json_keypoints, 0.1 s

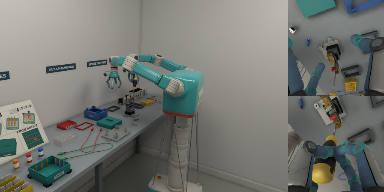R 470 -27 1141, -2 2 -100, 18 -98 -2, 0, tips 0 -5 115, 5 0 116, 0 5 115, -37 0 126. L 553 156 1128, 0 1 -100, 94 35 0, 64, tips 0 39 123, 96 0 109, 0 -39 123, -96 0 109. Base. Camera -329 1670 1549, 36 -89 -27, -92 -39 4
{"right": {"points": [471.9, -28.9, 1261.1, 467.7, -16.8, 1141.4, 471.3, -36.4, 1141.0], "thumb": [0.0, -5.4, 115.3], "index": [5.2, 0.0, 115.5], "middle": [0.0, 4.8, 115.1], "ring": [-37.2, 0.0, 125.5]}, "left": {"points": [553.1, 155.2, 1248.2, 592.5, 170.7, 1128.3, 513.6, 141.1, 1128.1], "thumb": [0.0, 38.9, 123.3], "index": [96.1, 0.0, 108.7], "middle": [0.0, -38.8, 123.5], "ring": [-96.0, 0.0, 108.7]}, "base": [0.0, 0.0, 0.000]}

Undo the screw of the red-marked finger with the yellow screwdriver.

{"right": {"points": [472.2, -28.5, 1261.7, 463.1, -19.0, 1142.0, 476.2, -34.1, 1141.4], "thumb": [0.0, 7.6, 105.3], "index": [-18.0, 0.0, 94.1], "middle": [0.0, -17.9, 95.4], "ring": [21.4, 0.0, 85.2]}, "left": {"points": [553.2, 155.3, 1248.2, 592.6, 170.8, 1128.3, 513.7, 141.2, 1128.1], "thumb": [0.0, 38.6, 123.2], "index": [95.4, 0.0, 109.6], "middle": [0.0, -39.1, 123.5], "ring": [-95.8, 0.0, 109.4]}}
